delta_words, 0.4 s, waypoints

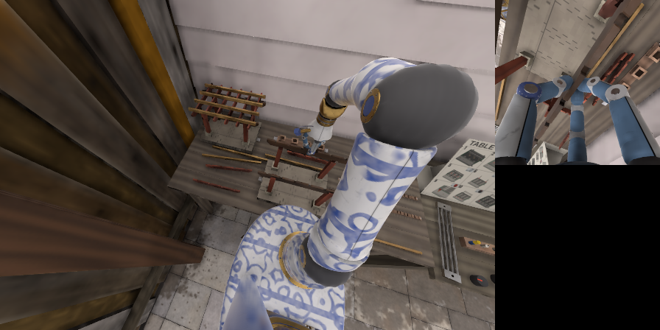R 256 575 399, -4 100 -8, 29 8 95, 5, tips 0 -15 147, 7 4 146, -7 4 146. Base. Camera 824, 0 87 49, 100 0 0

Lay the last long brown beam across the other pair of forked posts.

R left 1 down 5 tipaway 1 ccw 1 tipright 1 close 5t500508496i496494497m505494496 B500500500
